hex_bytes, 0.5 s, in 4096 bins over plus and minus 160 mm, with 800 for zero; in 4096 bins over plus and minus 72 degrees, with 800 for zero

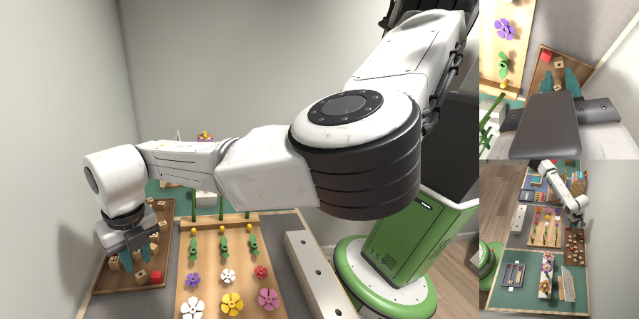R -185 435 302, 1 100 0, -73 1 -68, 26. Base. Camera 508, 4 49 87, 100 -8 0

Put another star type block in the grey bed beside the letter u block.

80A80E89E800800800B92800800800
